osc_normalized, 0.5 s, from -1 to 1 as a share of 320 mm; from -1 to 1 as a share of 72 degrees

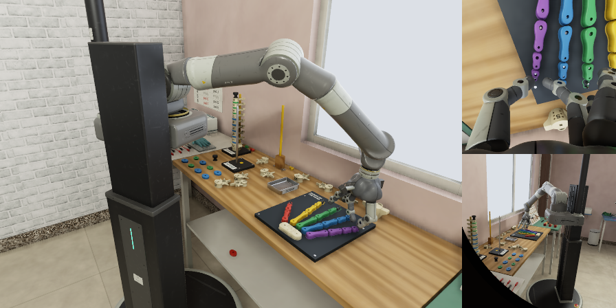R 300 -610 55, 3 6 -100, 67 74 6, 14, tips 0 -20 176, 30 114 166, 0 17 178, -30 114 165. Base. Camera -665 -705 644, 78 50 -37, 54 -84 0

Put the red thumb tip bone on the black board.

[0.191, 0.295, 0.108, 0.120, 0.136, -0.239, -0.28, 0.000, -0.135, 0.001, 0.000, 0.025, -0.020, 0.000, 0.132, 0.001, 0.000, 0.021, -0.018, 0.000, 0.000, 0.000]
